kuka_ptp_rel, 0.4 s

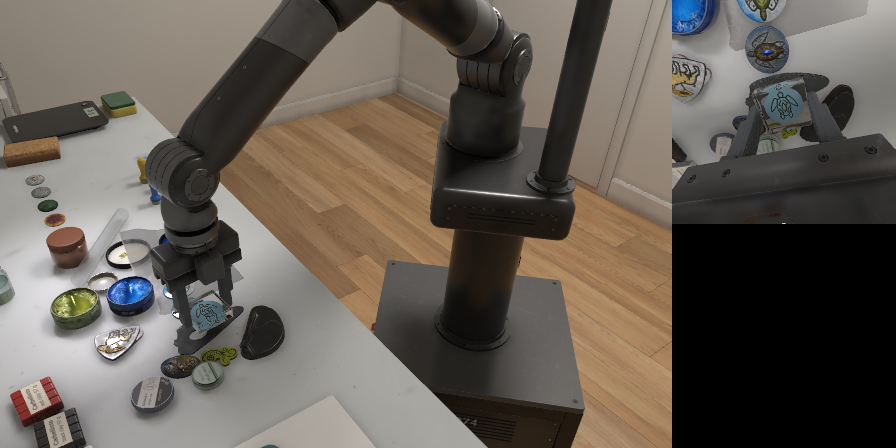R joints -58 52 -4 73 3 55 93, 444 583 802, 0 -1 -100, -62 -78 1, 55. Camera 141 1167 1381, 16 -81 -56, -98 -19 0

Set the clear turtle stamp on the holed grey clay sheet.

PTP_REL {A1 -0.02, A2 1.40, A3 0.03, A4 -0.06, A5 0.09, A6 -1.33, A7 -0.01}
GRIP(45.7)
